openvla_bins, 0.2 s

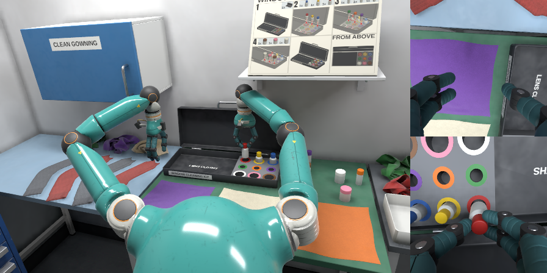R 177 34 1310, 7 91 41, -94 -8 34, 11, tips 0 -16 145, 12 13 146, -12 12 147. L -180 64 1171, 8 90 42, 33 -42 84, 59, tips 0 39 145, 12 -38 147, -12 -37 146. Base. Camera 698, -8 -91 -42

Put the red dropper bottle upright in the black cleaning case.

129 131 130 128 128 128 0 128 128 128 128 128 128 128 128 128 128 128 128 128 128 128 121 128 128 128 128 128 128 128 128 128 128 128 128
